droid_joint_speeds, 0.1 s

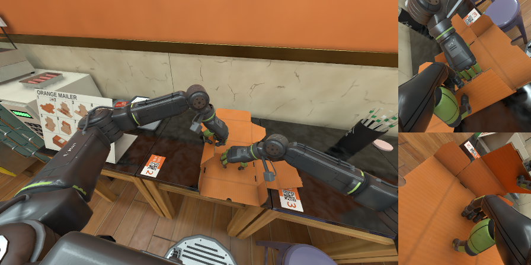R joints 66 40 -81 101 86 -51 -39, 450 -54 18, 15 2 -99, -1 100 2, 50, tips 16 15 124, 21 79 126, 4 80 125, -12 81 122, -27 83 109. L joints 79 30 -74 98 87 -76 -22, 464 48 128, 6 21 -98, -9 97 20, 0, tips 16 -35 106, 19 -50 108, 7 -47 63, -10 -43 56, -22 -42 51. Torso joints 337. Base. Camera 100 19 549, 70 17 -70, 23 -97 0

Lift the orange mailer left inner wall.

[0.00, 0.00, 0.00, 0.00, 0.00, 0.00, 0.00, 0.41, 0.000, 0.000, 0.000, 0.000, 0.000, 0.000, 0.000, 0.000, 0.000, 0.000, 0.000, 0.000, 0.000, 0.000, 0.000, 0.03, -0.06, -0.02, -0.03, -0.01, -0.06, 0.01, 1.00, 0.000, 0.000, 0.000, 0.000, 0.000, 0.000, 0.000, 0.000, 0.000, 0.000, 0.000, 0.000, 0.000, 0.000, 0.000, 0.000, 0.000, 0.000, 0.00]
